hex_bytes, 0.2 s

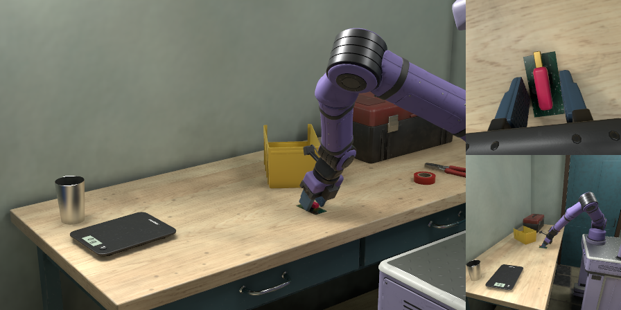R 199 769 1927, -27 87 42, 82 -1 57, 39. Camera 793, -1 31 95, 100 2 0

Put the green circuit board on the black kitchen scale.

7FE7F9802800800800FDE
